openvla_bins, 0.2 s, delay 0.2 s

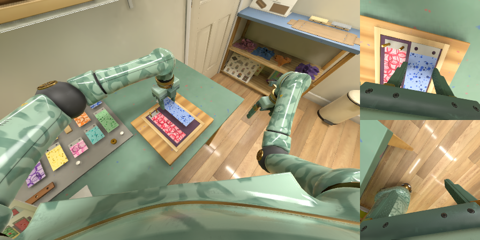R 415 -27 620, 0 52 86, 99 -9 6, 110. L -58 -80 568, -1 52 85, 70 -61 38, 57. Base. Camera 533, 0 -51 -86

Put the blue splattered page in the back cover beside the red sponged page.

128 128 128 128 128 128 255 129 128 128 128 128 128 109 128 128 128
